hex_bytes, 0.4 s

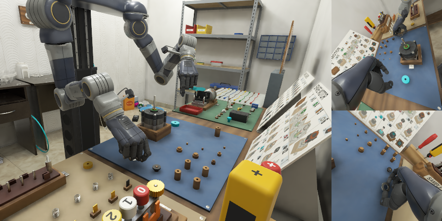R -75 321 486, 2 100 3, 86 0 -52, 14, tips 17 26 107, 18 66 109, 6 44 69, -10 40 61, -21 40 55. L 84 179 802, -1 100 0, -4 0 100, 12, tips 15 -28 124, 15 -66 125, 7 -43 74, -10 -40 66, -21 -39 59. Base. Camera 332, 2 32 95, 100 -6 0

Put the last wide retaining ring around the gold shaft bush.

98A7895BC8067EE563FFF8008008008008008008008007F17FA8087F47F980A7E3800800800800800800DE9800800800800800800800800800800800800800800800800800800
